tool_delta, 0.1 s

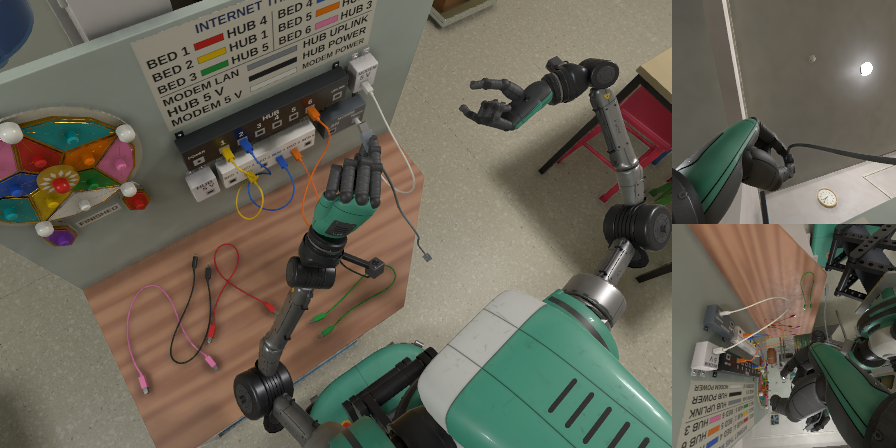R 322 642 548, -98 -13 14, -18 84 -52, 17, tips 15 24 124, 15 70 125, 7 43 75, -10 40 66, -22 39 59. L 93 504 333, 16 -37 92, -26 88 40, 1, tips 16 -35 124, 16 -58 126, 6 -45 63, -10 -43 56, -22 -42 51. Base. Camera 1099, 9 92 39, 100 -9 0

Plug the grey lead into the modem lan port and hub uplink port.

R500500500t500500500i500500500m499500500r500500499l500500500 L500499500500500500499t500487495i502513496m500500500r500501500l500500500 B500500500
